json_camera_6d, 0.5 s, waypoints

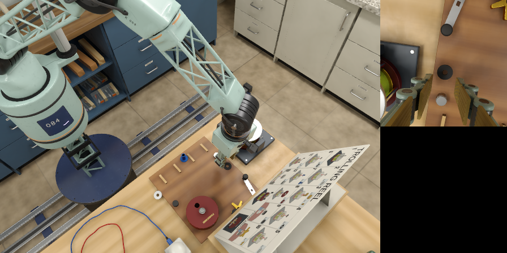R 137 121 1100, -1 47 88, -75 58 -32, 43. Camera 1056, -7 -55 -83
{"arm": {"position": [0.137, 0.121, 1.100], "rotation": [0.661, 0.665, -0.349, -0.751, 0.580, -0.317], "gripper": 0.043}}

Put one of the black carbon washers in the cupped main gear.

{"arm": {"position": [0.136, 0.134, 1.124], "rotation": [0.661, 0.665, -0.348, -0.751, 0.580, -0.317], "gripper": 0.043}}
